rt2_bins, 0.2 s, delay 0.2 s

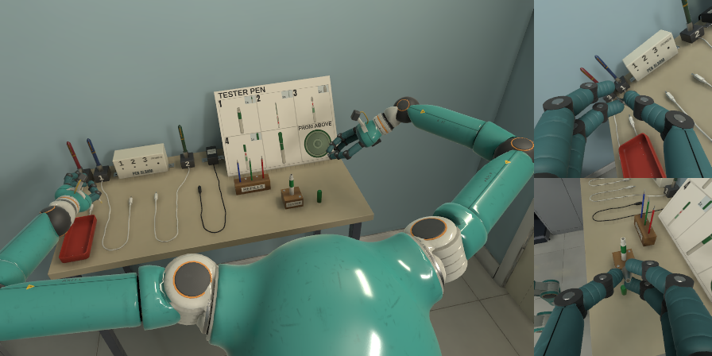R 546 -185 187, 14 80 -58, 99 -17 0, 1, tips 0 -8 146, 12 11 148, -12 8 146. L 583 537 188, 96 -5 -28, -21 -77 -60, 4, tips 0 9 145, 12 -17 147, -12 -6 145. Base. Camera -361 136 863, 78 -10 -62, -17 -98 -6

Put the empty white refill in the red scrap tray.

0 128 128 128 128 128 128 255 128 128 128 128 128 128 128 128 128 126 147 114 127 126 137 255 128 128 128 128 128 128 128 128 128 128 128 128
